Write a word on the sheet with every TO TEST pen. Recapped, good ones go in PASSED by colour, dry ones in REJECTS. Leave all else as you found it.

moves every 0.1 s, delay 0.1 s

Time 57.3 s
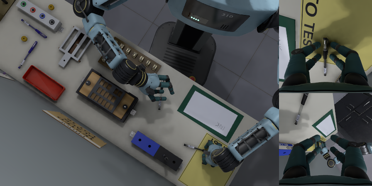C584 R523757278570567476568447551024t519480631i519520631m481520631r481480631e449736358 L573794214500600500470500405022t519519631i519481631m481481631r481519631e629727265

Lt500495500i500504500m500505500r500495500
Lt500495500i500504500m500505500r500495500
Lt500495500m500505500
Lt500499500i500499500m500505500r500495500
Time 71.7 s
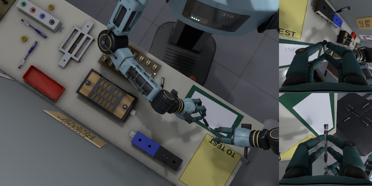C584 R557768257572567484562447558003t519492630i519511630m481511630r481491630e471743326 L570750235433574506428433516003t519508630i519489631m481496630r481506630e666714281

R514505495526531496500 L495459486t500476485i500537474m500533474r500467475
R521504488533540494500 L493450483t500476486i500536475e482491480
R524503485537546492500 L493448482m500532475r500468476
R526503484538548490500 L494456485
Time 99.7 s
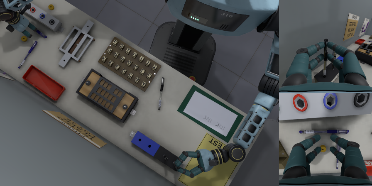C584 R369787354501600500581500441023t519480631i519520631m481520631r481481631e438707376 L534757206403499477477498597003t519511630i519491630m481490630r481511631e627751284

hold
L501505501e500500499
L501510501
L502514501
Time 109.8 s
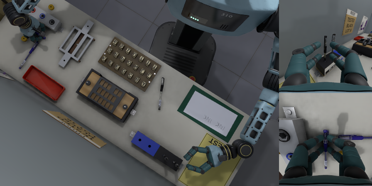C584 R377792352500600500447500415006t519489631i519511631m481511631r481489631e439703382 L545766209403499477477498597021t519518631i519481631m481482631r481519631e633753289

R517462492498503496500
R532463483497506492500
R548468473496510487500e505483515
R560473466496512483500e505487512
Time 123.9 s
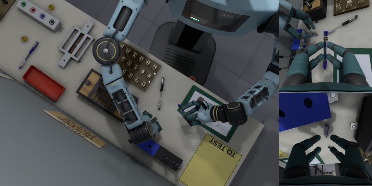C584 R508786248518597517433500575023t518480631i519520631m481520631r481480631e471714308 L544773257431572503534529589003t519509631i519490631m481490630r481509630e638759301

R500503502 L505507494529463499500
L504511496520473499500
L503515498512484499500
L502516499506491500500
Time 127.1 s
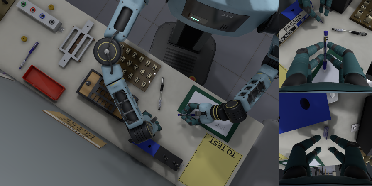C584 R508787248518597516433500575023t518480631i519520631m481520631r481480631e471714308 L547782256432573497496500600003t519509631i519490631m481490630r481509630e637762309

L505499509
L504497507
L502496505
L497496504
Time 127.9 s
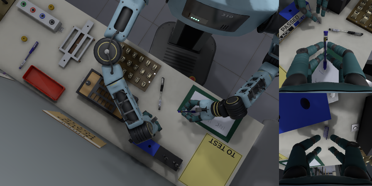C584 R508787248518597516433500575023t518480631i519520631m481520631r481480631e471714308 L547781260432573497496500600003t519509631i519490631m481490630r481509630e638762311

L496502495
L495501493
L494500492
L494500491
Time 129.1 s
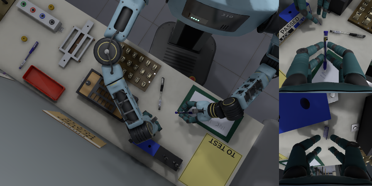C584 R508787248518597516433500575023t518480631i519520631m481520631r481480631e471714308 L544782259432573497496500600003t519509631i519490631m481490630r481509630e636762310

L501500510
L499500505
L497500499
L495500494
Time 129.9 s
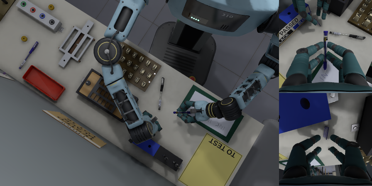C584 R508787248518597516433500575023t518480631i519520631m481520631r481480631e471714308 L542782258432573498496500600003t519509631i519490631m481490630r481509630e634762309

L498495498
L497496503
L495497506
L496501506
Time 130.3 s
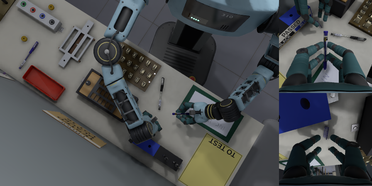C584 R508787248518597516433500575023t518480631i519520631m481520631r481480631e471714308 L541781257432573498496500600003t519509631i519490631m481490630r481509630e633762308

L498503505
L501503506
L503502507
L505501509
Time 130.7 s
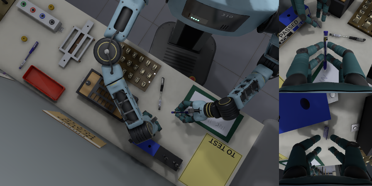C584 R508787248518597516433500575023t518480631i519520631m481520631r481480631e471714308 L540782259432573497496500600003t519509631i519490631m481490630r481509630e633763309

L505500510
L506500510
L505500509
L504498507
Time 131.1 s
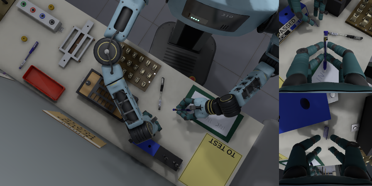C584 R508787248518597516433500575023t518480631i519520631m481520631r481480631e471714308 L542782262432573497496500600003t519509631i519490631m481490630r481509630e635763311

L501495504
L496495499
L491497495i499535475m499534476r499468478
L487499493
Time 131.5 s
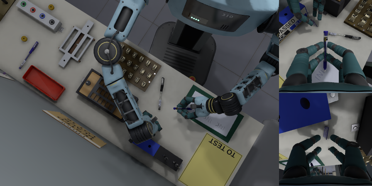C584 R508787248518597516433500575023t518480631i519520631m481520631r481480631e471714308 L542781262432573497496500600003t519509631i519490631m481490630r481509630e636763312

L486499492
L490502495
L495503498
L503503500
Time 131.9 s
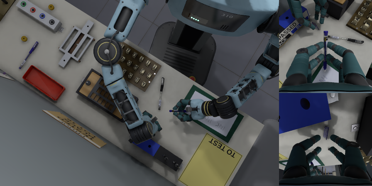C584 R508787248518597516433500575023t518480631i519520631m481520631r481480631e471714308 L538781260432573498496500600003t519509631i519490631m481490630r481509630e632763309

L508502501
L512500501
L512500501
L508500504
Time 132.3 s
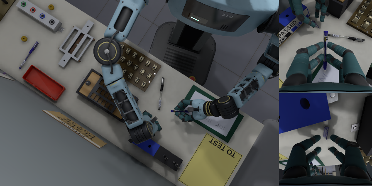C584 R508787248518597516433500575023t518480631i519520631m481520631r481480631e471714308 L540782260432573497496500600003t519509631i519490631m481490630r481509630e633763309

L503500506
L499500509
L497500510
L496500511
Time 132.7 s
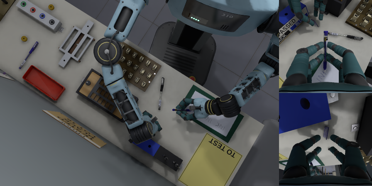C584 R508787248518597516433500575023t518480631i519520631m481520631r481480631e471714308 L541782262432573497496500600003t519509631i519490631m481490630r481509630e635763311

L496499510
L497496508
L499493504
L500493502
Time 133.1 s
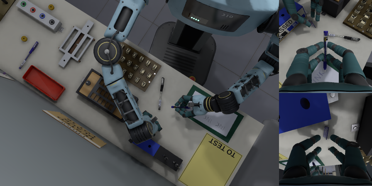C584 R508787248518597516433500575023t518480631i519520631m481520631r481480631e471714308 L540781264432573497496500600003t519509631i519490631m481490630r481509630e635763312

hold
hold
hold
hold
R500503501 L500491501499502500500
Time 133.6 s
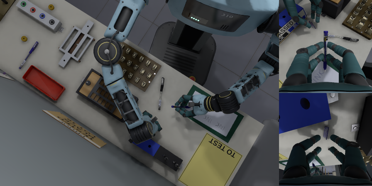C584 R508787248518597516433500575023t518480631i519520631m481520631r481480631e471714308 L540780265432573497496500600003t519509631i519490631m481490630r481509630e634763312

R500507502500501500500 L499484501496505501500
R500509502 L498481502486517503500
R500509502 L497484504475529505500
R500509501 L496489506465539507500
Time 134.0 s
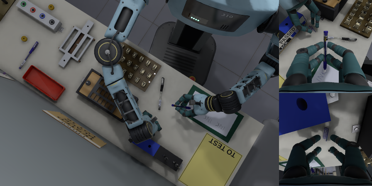C584 R508789248518597516434500575023t518480631i519520631m481520631r481480631e471715308 L540775265430572499507509599003t519509631i519490631m481490630r481509630e635762310

R501508501 L496492507460543508500
R500508501 L496493507457545510500
R500507501 L495493507455545511500
L495493507453544512500e515489490
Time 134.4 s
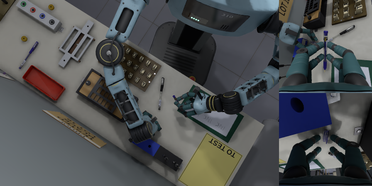C584 R508792248518597517434500575023t518480631i519520631m481520631r481480631e472716308 L538772267424565504547552571003t519509631i519490631m481490630r481509630e642758304

L495493507452542513500
L495493506451540514500
L495494506450539514500
L495494506450537515500
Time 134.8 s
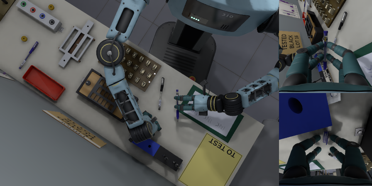C584 R508793248518597516434500575023t518481631i519520631m481520631r481480631e473717308 L536770269417554510554584498003t519509631i519490631m481490630r481509630e648754300

L495494506451534515500
L496495505459527513500
L497496504469520510500
L498498503481512506500
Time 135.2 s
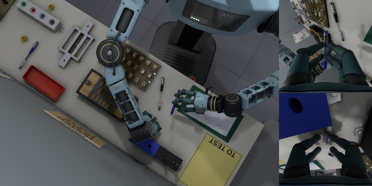C584 R508793248518597516434500575023t518481631i519520631m481520631r481480631e473717308 L535768271413547514533578447003t519509631i519490631m481490630r481509630e649752299

hold
hold
hold
hold
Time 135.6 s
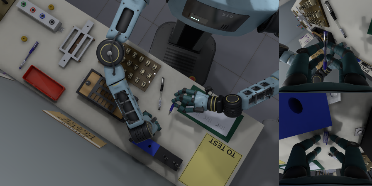C584 R508793248518597516434500575023t518481631i519520631m481520631r481480631e473717308 L534768271412545515526572435003t519509631i519490631m481490630r481509630e650752299

Rt500505500i500495500m500495500r500505500
hold
Rt500505500i500495500m500495500r500505500
Rt500505500i500495500m500495500r500505500
Rt500505500i500495500m500495500r500505500
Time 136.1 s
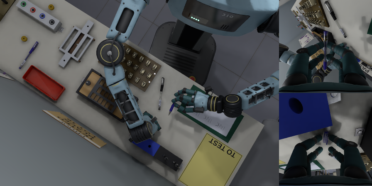C584 R508793248518597516434500575014t518485631i519516631m481515631r481485631e473717308 L534768271412545515526572436003t519509631i519490631m481490630r481509630e650752299

Rt500505500i500495500m500495500r500505500 Lt501478488i499535475m499534476r499468478
Rt500506500i500494500m500495500r500505500
Rt500501500i500494500m500495500r500505500
Rt500500499i500498499m500495500r500505500
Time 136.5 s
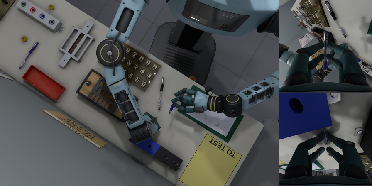C584 R508793248518597516434500575007t518489632i519512632m481509631r481491631e473717308 L534768271412545515526572436003t519509631i519490631m481490630r481509630e650752299

Rt500503498i500496498m500499499r500501499
Rt500507498i500493497m500496498r500504498
hold
Rt500505499
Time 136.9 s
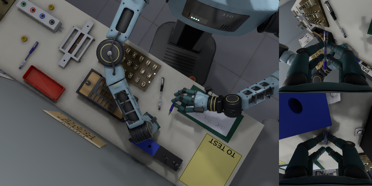C584 R508793248518597516434500575005t518490631i519512631m481507631r481493631e473717308 L534768271412545515526572436003t519509631i519490631m481490630r481509630e650752299

hold
hold
R500498502
R500495502
R500492501
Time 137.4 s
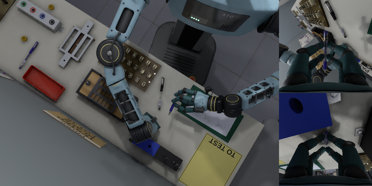C584 R508793248518597516434500575005t518490631i519511631m481507631r481493630e472717308 L534768271412545515526572436003t519509631i519490631m481490630r481509630e650752299

R500489501
R500486501
R500485502
R500488502
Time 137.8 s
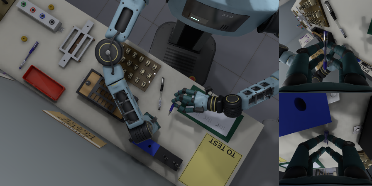C584 R508790248518597516434500575005t518491631i519511632m481507631r481493630e471715308 L534768271412545515526572436003t519509631i519490631m481490630r481509630e650752299

hold
hold
hold
hold
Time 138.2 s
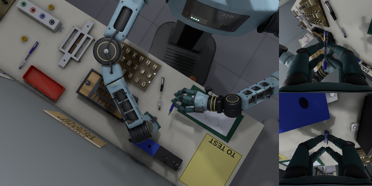C584 R508787248518597516434500575005t518491631i519511632m481507631r481493630e470714309 L534768271412545515526572436003t519509631i519490631m481490630r481509630e650752299

R500490501499499499500
R499482502498497497500
R497474505493493490500
R495473508488488484500
R494473510483484479500e461499531
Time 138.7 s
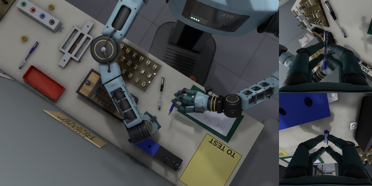C584 R508783248521597514432504573005t518491631i519511632m481507631r481493630e467713310 L534768271412545515526572436003t519509631i519490631m481490630r481509630e650752299

R495474511480482477500e463501533
R497474510478481477500
R499474509476481478500
R502475508474482479500
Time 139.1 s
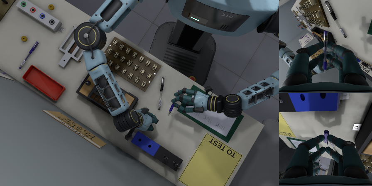C584 R506774251543591500424536554005t518491631i519511632m481507631r481493630e455713321 L534768271412545515526572436003t519509631i519490631m481490630r481509630e650752299

R503475507473484480500
R505475506472485481500
R507476505470486481500
R510476504469487482500
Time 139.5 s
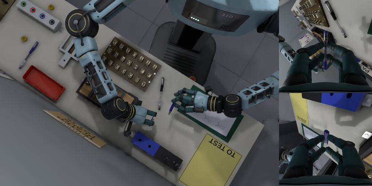C584 R508765253563576485427565524005t518491631i519511632m481507631r481493630e447716333 L534768271412545515526572436003t519509631i519490631m481490630r481509630e650752299

R512476504468489483500
R514476503467491485500
R516478502467492486500
R517483502472494488500
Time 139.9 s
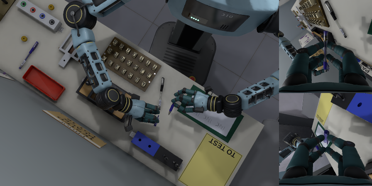C584 R512757254578555471440579488005t518491631i519511632m481507631r481493630e445721343 L534768271412545515526572436003t519509631i519490631m481490630r481509630e650752299

R518491503478496491500
R518499505487498494500
R517505507493499497500
R513506506
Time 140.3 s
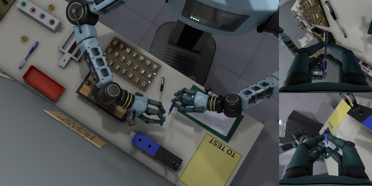C584 R517752254585537462450578462005t518491631i519511632m481507631r481493630e446727347 L534768271412545515526572436003t519509631i519490631m481490630r481509630e650752299

hold
hold
hold
hold
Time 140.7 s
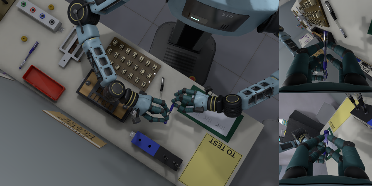C584 R521754255586535462451578460005t518491631i519511632m481507631r481493630e446728348 L534768271412545515526572436003t519509631i519490631m481490630r481509630e650752299

R501502504
R502504507
R503506509
R504507510
R505507511
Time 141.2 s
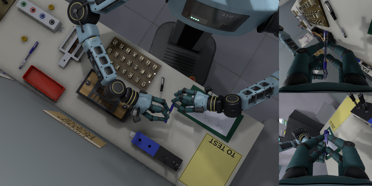C584 R521755257586535462451578460005t518491631i519511632m481507631r481493630e446729349 L534768271412545515526572436003t519509631i519490631m481490630r481509630e650752299

R505506510t500503499i500495498m500498499r500502499
R504504507t500501500i500498500m500499500r500501500e498498503
Rt500499500i500501500m500501500r500499500
Rt500497500i500503500m500503500r500497500
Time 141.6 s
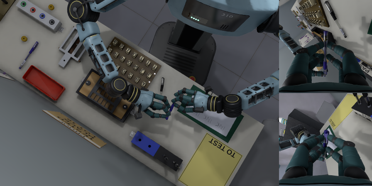C584 R522757260586535462451578461005t518490632i519512632m481507631r481493631e446729351 L534768271412545515526572436003t519509631i519490631m481490630r481509630e650752299

Rt500495500i500505500m500505500r500495500
Rt500488499i500511499m500513500r500488500
Rt500491499i500507499r500489500
Rr500491500
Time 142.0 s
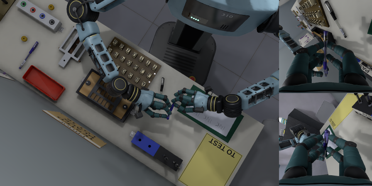C584 R523758260586535462451578460021t518482631i519519632m481515631r481486631e445728351 L534768271412545515526572436003t519509631i519490631m481490630r481509630e650752299

hold
hold
hold
R501499501502501502500
R501498501506501505500
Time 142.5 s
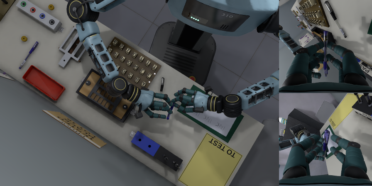C584 R523758260586535462451578460026t518479631i519521631m481521631r481479631e445728351 L534768271412545515526572436003t519509631i519490631m481490630r481509630e650752299

R502496501511502510500
R503494501517503515500
R503493500522505520500
R503492500526506524500
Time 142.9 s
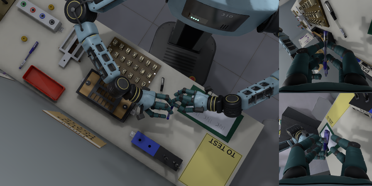C584 R523757260581546465443577470026t518479631i519521631m481521631r481479631e444724348 L534768271412545515526572436003t519509631i519490631m481490630r481509630e650752299

R503492498528506526500
R503493498529507526500
R504494497527506525500 Lt499478488m500534477r500468477
R504494498524506522500
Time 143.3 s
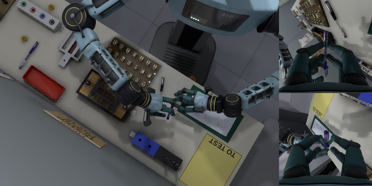C584 R524755260563575480423564496026t518479631i519521631m481521631r481479631e446714335 L534768271412545515526572436003t519509631i519490631m481490630r481509630e650752299

R503495499518504517500
R502496500512503512500
R501498501507501507500
R501499501
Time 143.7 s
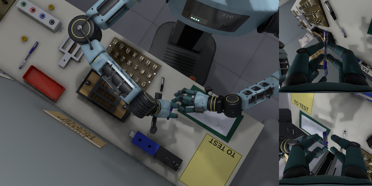C584 R524754259544590497412544514026t518479631i519521631m481521631r481479631e453707321 L534768271412545515526572436003t518509631i519490631m481490630r481509630e650752299

hold
hold
hold
R503500500502504507500t500501500i500498500m500498500r500502500e507490491
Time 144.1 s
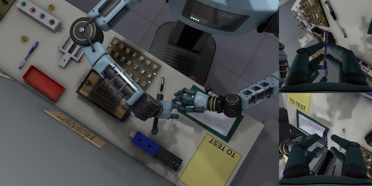C584 R524754259543590499411543515026t518479631i519521631m481521631r481479631e454707321 L534768271412545515526572436003t518509631i519490631m481490630r481509630e650752299

R505500499504508513500t500505499i500491498m500492498r500508498
R505500499504508513500t500504500i500495500m500496500r500504500
R503500499t500504500i500496500m500496500r500504500
Rt500503501i500497501m500497501r500502501
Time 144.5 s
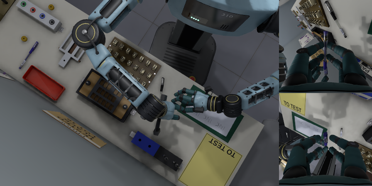C584 R525755259534594500408533522018t518482630i519516630m481516630r481484630e457704317 L534768271412545515526572436003t518509631i519490631m481490630r481509630e650752299

Rt500504501i500497501m500497501r500503501
Rt500504500i500496500m500496500r500504500
Rt500505500i500495500m500495500r500504500
Rt500506500i500495500m500495500r500505500
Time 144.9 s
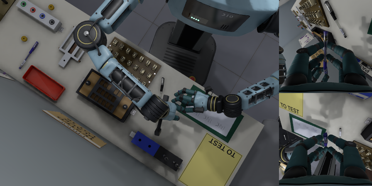C584 R525755259531595500408530524011t518486631i519513631m481513631r481486631e458703316 L534768271412545515526572436003t518509631i519490631m481490630r481509630e650752299

Rt500501500i500499500m500495500r500504500
Ri500500499m500495500r500505500
Rt500499499i500500499m500495500r500505500 L500499501
Rr500505500
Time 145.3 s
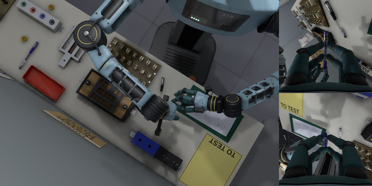C584 R525755259531595500408530524008t518488632i519512632m481508631r481491631e458703316 L534768271412545515526572436003t518509631i519490631m481490630r481509630e650752299

Rt500507498i500491497m500493497r500506497
Rt500512496i500483493m500485492r500514492
Rt500516493i500476488m500479487r500520487
hold
